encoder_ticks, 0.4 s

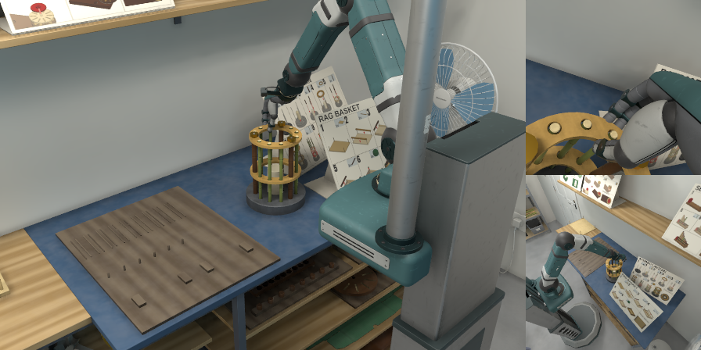R joints 12 30 110 1 16, 636 -100 1084, 8 15 -98, 91 -42 1, 22, tips 16 31 124, 21 67 126, 5 68 126. Torso joints 778. Base. Camera -541 906 1764, 67 -56 -48, -65 -76 -2
2187,2394,3300,2058,2232,22,16,31,124,21,67,126,5,68,126,778,0,0,2048

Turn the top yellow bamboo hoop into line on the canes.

2189,2401,3290,2067,2232,8,16,33,123,21,65,125,5,66,125,778,0,0,2048
